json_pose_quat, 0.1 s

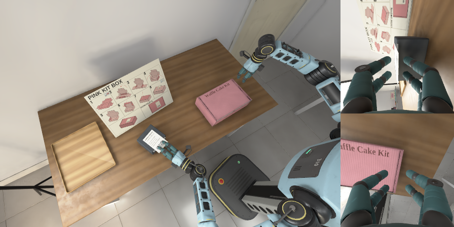R 562 -219 183, 0 0 -100, 0 -100 0, 36, tips 19 -26 131, 19 26 131, -19 26 131, -19 -26 131. L 579 383 76, 98 20 -10, -10 -2 -99, 24, tips 19 20 131, 19 -20 131, -19 -20 131, -19 20 131. Base. Camera 424 482 898, 30 -28 -91, -66 -75 1
{"right": {"position": [0.562, -0.219, 0.183], "rotation": [0.000, 1.000, 0.000, 0.000], "gripper": 0.036, "thumb": [0.019, -0.026, 0.131], "index": [0.019, 0.026, 0.131], "middle": [-0.019, 0.026, 0.131], "ring": [-0.019, -0.026, 0.131]}, "left": {"position": [0.579, 0.383, 0.076], "rotation": [0.519, -0.574, 0.470, -0.424], "gripper": 0.024, "thumb": [0.019, 0.020, 0.131], "index": [0.019, -0.020, 0.131], "middle": [-0.019, -0.020, 0.131], "ring": [-0.019, 0.020, 0.131]}, "base": [0.000, 0.000, 0.000]}

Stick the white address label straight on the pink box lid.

{"right": {"position": [0.562, -0.219, 0.182], "ring": [-0.019, -0.026, 0.132]}, "left": {"gripper": 0.018, "thumb": [0.019, 0.015, 0.131], "index": [0.019, -0.015, 0.131], "middle": [-0.019, -0.015, 0.131], "ring": [-0.019, 0.015, 0.131]}}
